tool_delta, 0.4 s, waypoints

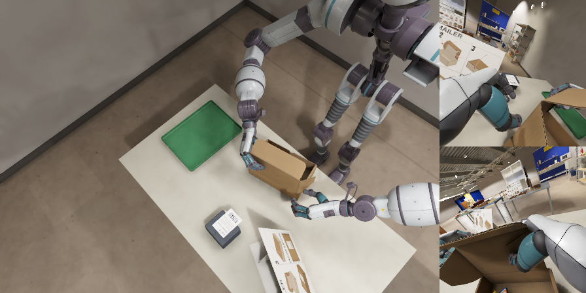R 62 1318 604, 58 56 -59, -71 -2 -71, 8, tips 18 46 150, 31 73 153, 6 74 154. L 205 1316 443, -51 57 65, 79 1 61, 44, tips 23 -25 153, 30 -89 154, 6 -89 154. Base. Camera 2291, -9 88 47, 100 10 0

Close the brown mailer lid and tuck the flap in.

R508500513500500500492t505509498i499492497m500494498 L481502473500501499498t498498500i500500500m500500500 B500500500
